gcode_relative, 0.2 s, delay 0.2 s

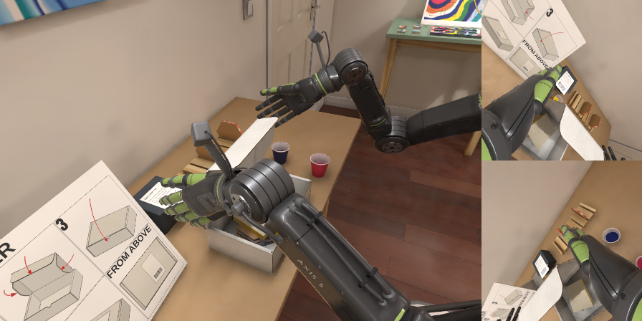R 632 -113 247, 63 72 -29, 51 -67 -54, 29, tips 56 104 74, 27 143 97, 4 154 102, -18 145 97, -40 123 85. L 685 146 248, 29 -91 -29, -73 -40 55, 29, tips 55 -104 74, 27 -143 97, 4 -153 102, -18 -145 97, -39 -123 85. Base. Camera 473 565 614, 26 -76 -60, -96 -29 -5

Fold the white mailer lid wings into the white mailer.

T1 G91 G1 X-6.0 Y15.2 Z-0.7 A0.1 B0.1 C0.1 S29.2
T2 G91 G1 X-11.2 Y-11.7 Z0.0 A0.0 B0.0 C0.0 S29.2
